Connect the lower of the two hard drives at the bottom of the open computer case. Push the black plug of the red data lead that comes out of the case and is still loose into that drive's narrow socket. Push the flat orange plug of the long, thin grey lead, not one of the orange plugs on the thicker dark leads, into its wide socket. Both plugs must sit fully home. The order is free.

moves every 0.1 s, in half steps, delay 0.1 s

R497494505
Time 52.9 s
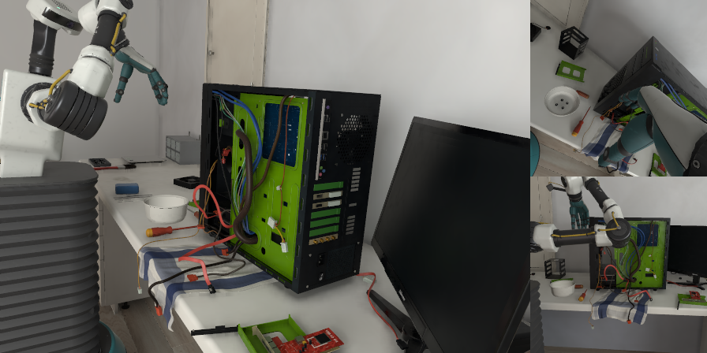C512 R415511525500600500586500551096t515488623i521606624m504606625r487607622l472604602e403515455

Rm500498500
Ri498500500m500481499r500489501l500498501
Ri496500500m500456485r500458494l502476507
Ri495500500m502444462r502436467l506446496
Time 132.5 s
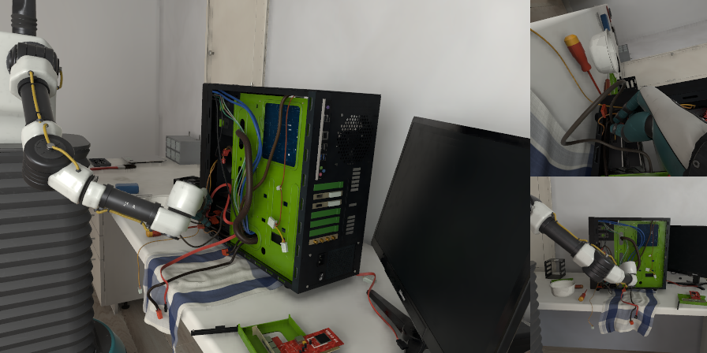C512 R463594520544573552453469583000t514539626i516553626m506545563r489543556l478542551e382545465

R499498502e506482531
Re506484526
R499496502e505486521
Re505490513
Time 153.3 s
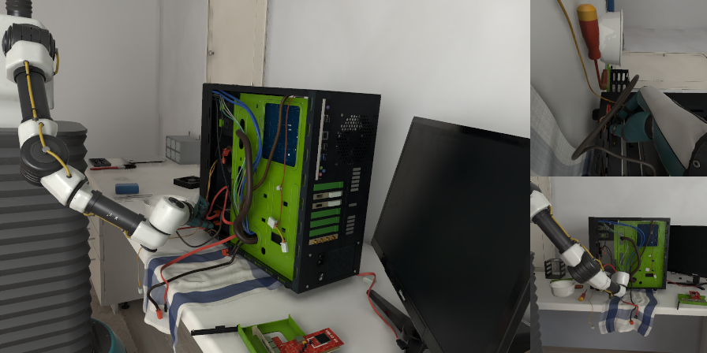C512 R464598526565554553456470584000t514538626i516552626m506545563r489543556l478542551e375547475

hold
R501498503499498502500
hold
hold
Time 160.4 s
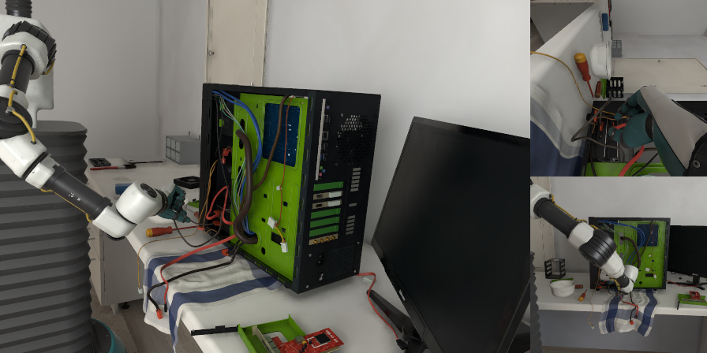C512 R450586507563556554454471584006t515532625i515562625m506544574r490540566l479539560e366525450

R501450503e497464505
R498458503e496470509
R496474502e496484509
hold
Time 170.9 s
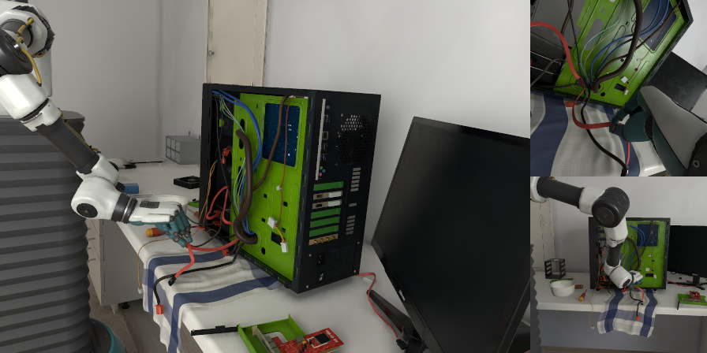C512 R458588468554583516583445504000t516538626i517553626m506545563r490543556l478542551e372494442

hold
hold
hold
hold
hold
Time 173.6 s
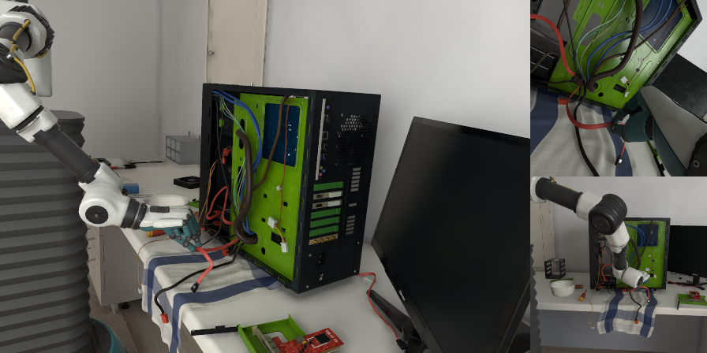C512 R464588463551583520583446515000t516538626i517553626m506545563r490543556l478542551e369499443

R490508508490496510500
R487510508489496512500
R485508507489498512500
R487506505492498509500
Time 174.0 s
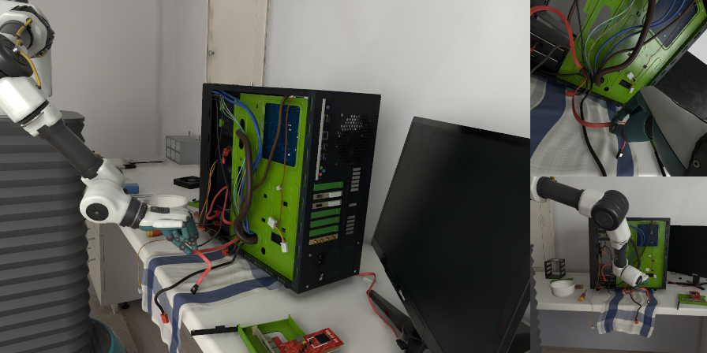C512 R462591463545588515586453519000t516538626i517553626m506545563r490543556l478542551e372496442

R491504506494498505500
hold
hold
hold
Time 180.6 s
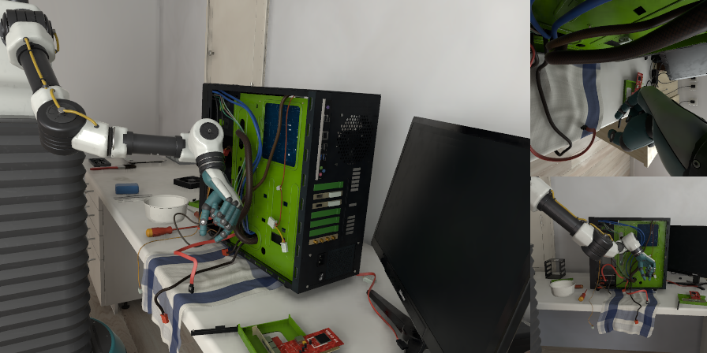C512 R474578456465586463592523468011t515528624i516565625m507543574r490540566l478539559e388526471

R497492501497504501500
hold
hold
hold
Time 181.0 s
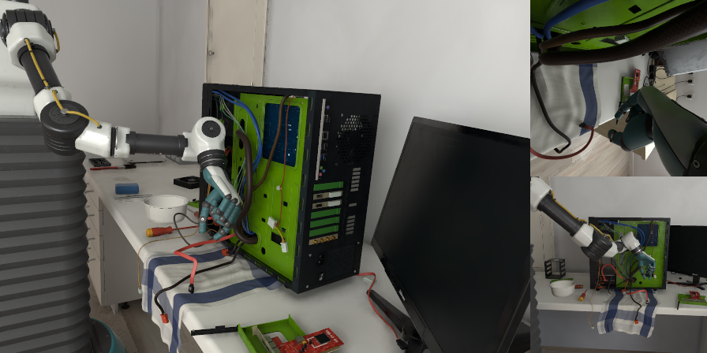C512 R474577456463585463590523464011t515528624i516565625m507543574r490540566l478539559e389527472

hold
hold
R497498498
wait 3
R497498501
R497510501e501512498
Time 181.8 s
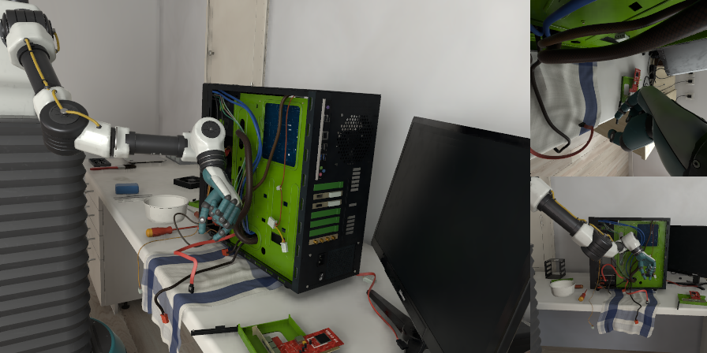C512 R474577455463585463590523464011t515528624i516565625m507543574r490540566l478539559e389526472

R497528501e502530497
R498546503e501548498
R499554502e503554499
R499552502e503550499
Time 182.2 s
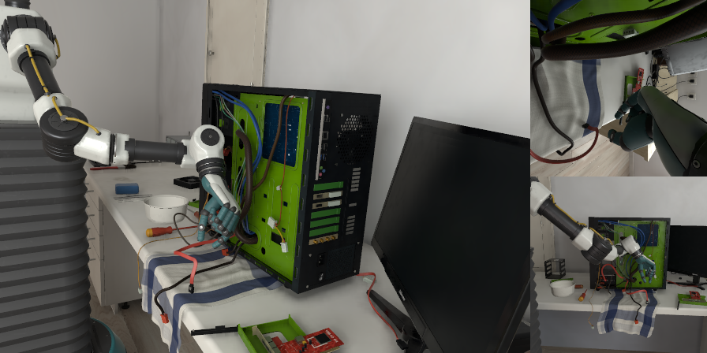C512 R473583455463585463590524464011t515528624i516565625m507543574r490540566l478539559e389532472

R499544502e502544497
R499540502e503542495
R499536502e503540492
R499526502e503534485
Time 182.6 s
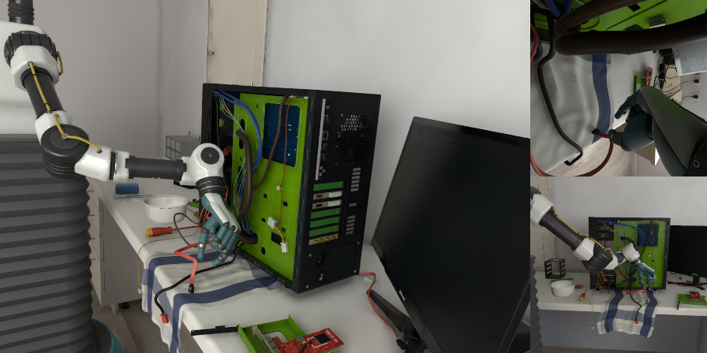C512 R473593455463585463590523464011t515528624i516565625m507543574r490540566l478539559e389541471

hold
R499498502
hold
hold
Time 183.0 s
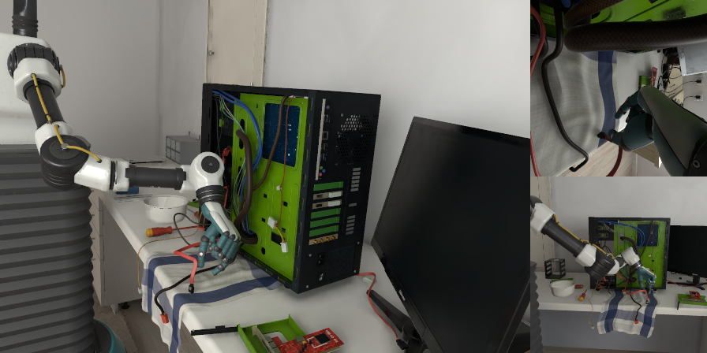C512 R474597455463585463590523464011t515528624i516565625m507543574r490540566l478539559e389545469

hold
hold
R496504499497502501500
R493508500496504502500
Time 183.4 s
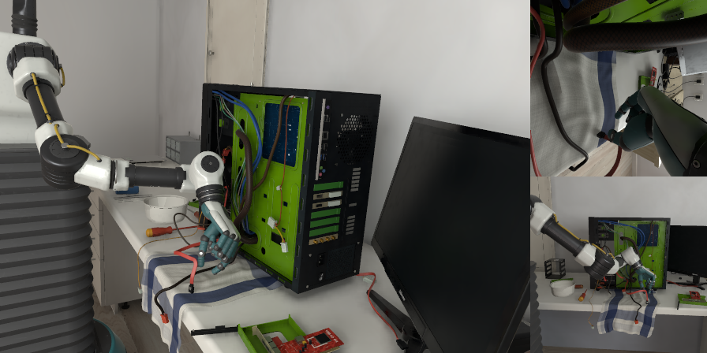C512 R474597455463585463590523464011t515528624i516565625m507543574r490540566l478539559e389545469

R490514498492506504500
R488516496491508506500
R485518494488510506500
R483516493488510506500
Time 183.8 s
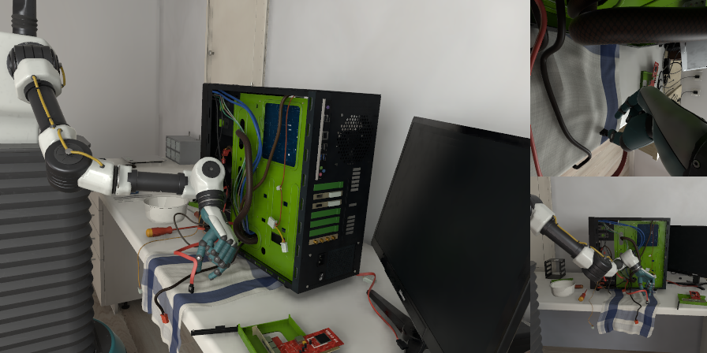C512 R472600454459582460588524459011t515528624i516565625m507543574r490540566l478539559e390548473

R483512493488510506500
R484510491488510506500t500502500
R484508491488510506500t500501500
R484506491491508506500
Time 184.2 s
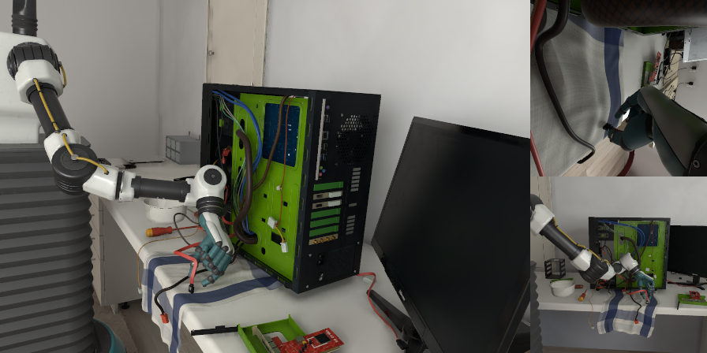C512 R469603452452577457584525451010t515529624i516565625m507543574r490540566l478539559e391551478

R487502494492506504500
R490500493493504503500
hold
hold
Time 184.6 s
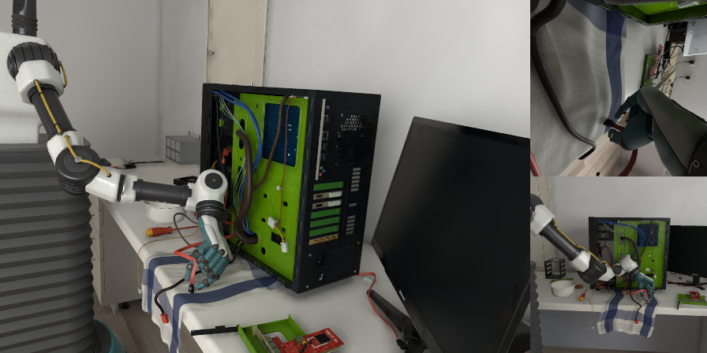C512 R467604451448573455581524446010t515529624i516565625m507543574r490540566l478539559e392553481

hold
R494496501t500501500
Rt500505499i500496499m500500499r500500499
R496496499t500505500i500496500m499500500r500501500
hold
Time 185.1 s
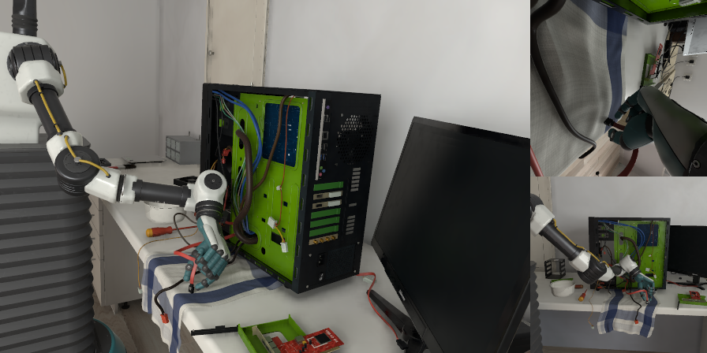C512 R466604451448573455581524446009t515530624i516564625m507543574r490540566l478539559e391553481

Rt500503501i500498501m500500501
Rt500504500i500496500
Rt500505500i500496500
Rt500506500i501495500
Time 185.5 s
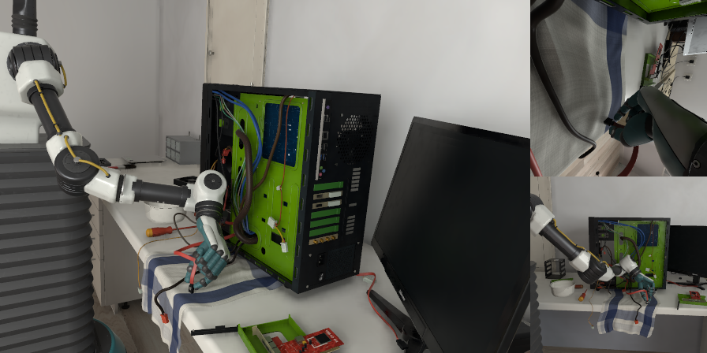C512 R466604450448573455581524446002t515535625i516560626m506543574r490541566l478539559e391553480

Rt500501500i500499500
Rt501506498i501493498m500500499r500500499
Rt501510497i501489497m500500497r500500497l501500497
hold
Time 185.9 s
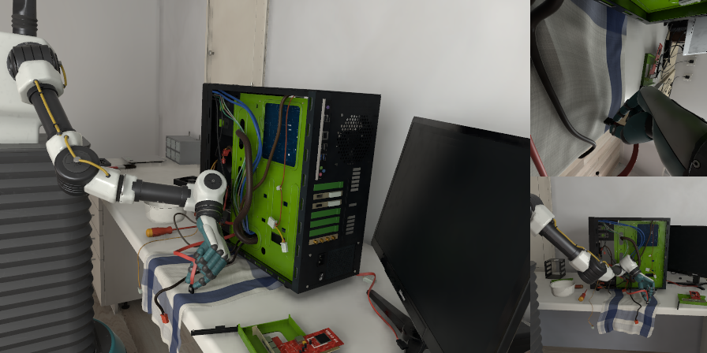C512 R466604450448573455581524446000t515537625i516558626m506543574r490541566l478539559e391553480

Rm500500497r500500497
Rt501510497m500500497r500500497l501501497
Ri502490497m500500497
Rm500500497r500500497
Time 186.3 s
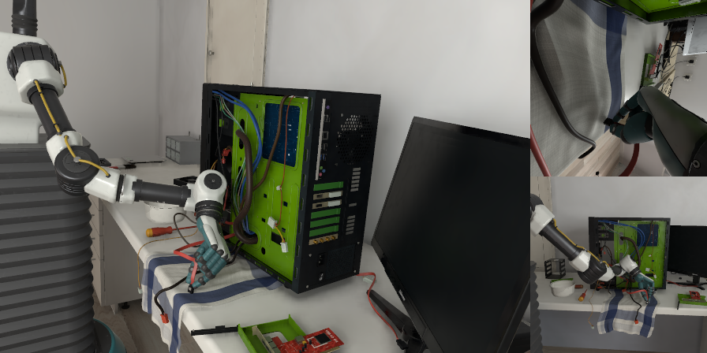C512 R466604450448573455581524446000t515538625i516556626m506543570r490541562l479539555e391553480

Rm500500497r500500497l500500498
R498494503499500497500t501511497m500500497
R498486506500500493500m500500497r500501497l500501498
R498476513501500488500t500510497i501491497l500501499
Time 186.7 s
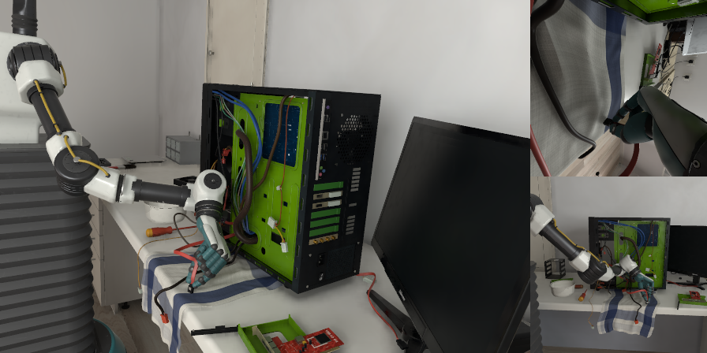C512 R466604451449574455581523446000t515538625i516556626m507543566r490540559l479540553e391553480

R498466520501500481500m500501498
R497462529502500477500t500508498i501493498m500501499r500501500
R493456539504500473500t500507498m500500501r500501501l500500501
R490454546507498473500m500500502r500500502l500500502
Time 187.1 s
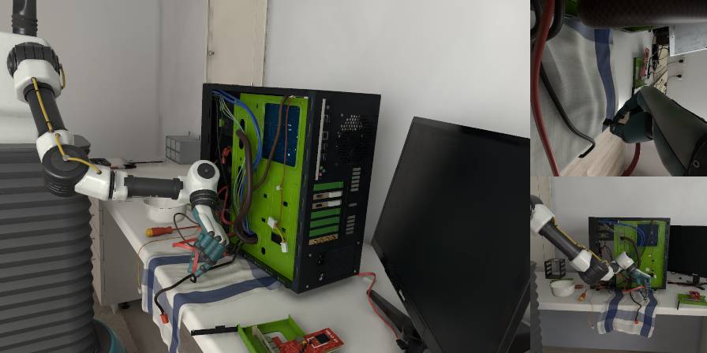C512 R466598455459580456584513447000t515539625i516556626m507544564r490542558l479541552e387552475

R489456551509498472500
R490462554510498471500t501509497i501492497
R493464556513498470500t501510497i501491497
R495468557516498470500i501490497m500500499r499501499l500500499
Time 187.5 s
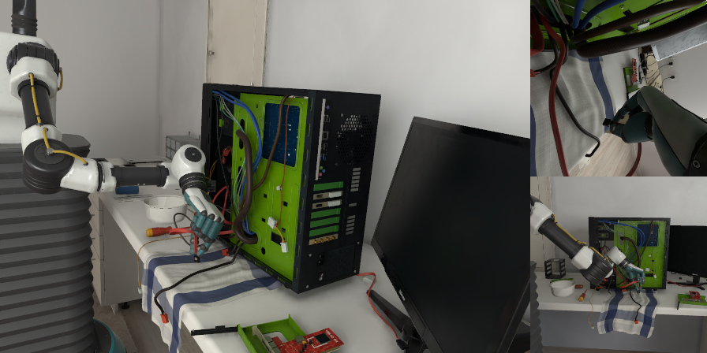C512 R465591465477589460586499448000t515539625i516556626m507544566r490542559l478541554e381548466

R497472554518498471500
R498478552520500470500
R500482549520500470500t500508498i501494498
R501486547522500472500m500500501r500499501l501500501
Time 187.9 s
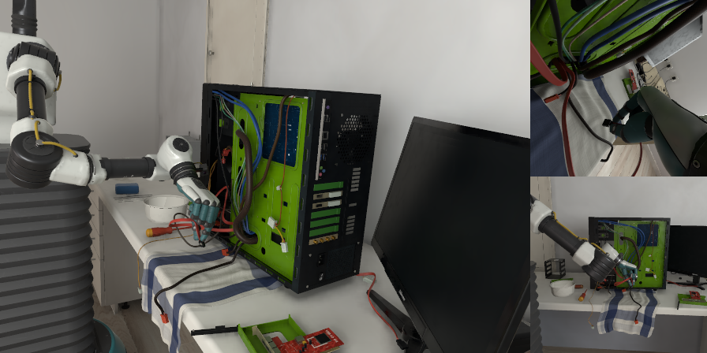C512 R466587476496596472585488448000t515538625i516555626m507544565r490542559l478541553e378543460

R500492546522500472500
R498494545525500471500m500500502
R495498543525500471500
R492500540524500473500
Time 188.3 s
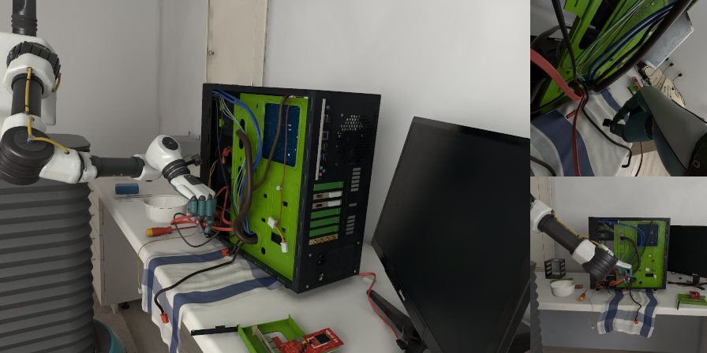C512 R466585485516598487582480446000t515539625i516556626m507544567r490541559l479541554e374540456

R487504540525500474500
R486502534523500477500
R488502528518500481500
R491502520512500486500
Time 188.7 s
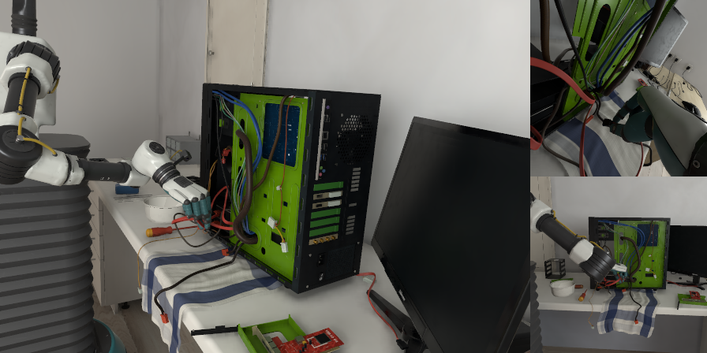C512 R465586492532595502578475442000t515539625i516556626m507544567r490541559l479541554e369540454

hold
hold
hold
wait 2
R501498503
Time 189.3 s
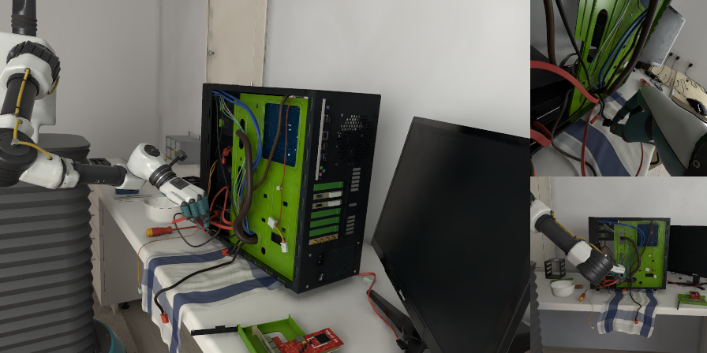C512 R464587494536593506576474441000t515539625i516556626m507544567r490541559l479541554e366542454

R503498502
hold
hold
hold
R495502504506502499500
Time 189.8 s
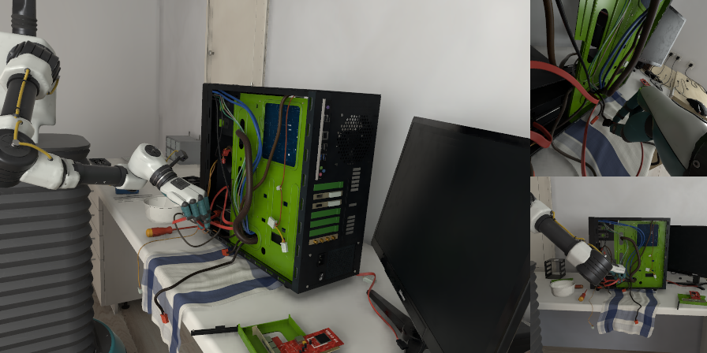C512 R465587494536593506576474441000t515539625i516556626m507544567r490541559l479541554e366542454

R491506506511504495500
R488512506517506493500
R487516508522508489500
R486518510524510487500
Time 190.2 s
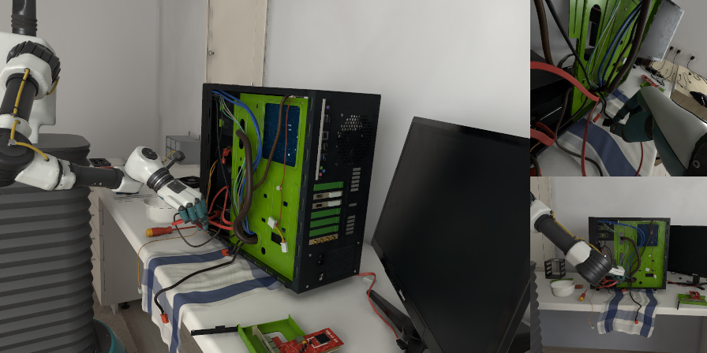C512 R463589495539591512574477437000t515539625i516556626m507544567r490541559l479541554e365542454

R485518511525510485500
R484518513526508487500
R485518514526508487500
R489516516525506485500
